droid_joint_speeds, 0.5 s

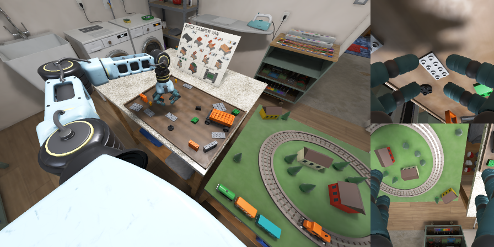R joints 131 6 -120 29 -49 115 111, 545 -165 1301, 0 0 -100, 0 100 0, 112, tips 19 -66 131, 19 66 131, -19 66 131, -19 -66 131. L joints 89 83 -95 98 -83 86 -20, 417 430 947, -7 -12 -99, 83 -55 1, 25, tips 19 21 109, 19 -21 109, -19 -21 109, -19 21 109. Torso joints 715. Base. Head 40 53. Camera 110 50 1408, 46 39 -80, 64 -76 0

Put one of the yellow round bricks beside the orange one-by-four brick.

[0.00, 0.00, 0.00, 0.00, 0.00, 0.00, 0.00, 0.00, 0.000, 0.000, 0.000, 0.000, 0.000, 0.000, 0.000, 0.000, 0.000, 0.000, 0.000, 0.000, -0.15, 0.12, -0.01, -0.37, 0.00, 0.02, -1.02, 0.77, 0.000, 0.000, 0.000, 0.000, 0.000, 0.000, 0.000, 0.000, 0.000, 0.000, 0.000, 0.000, 0.000, 0.000, 0.000, 0.000, 0.00, 0.00]
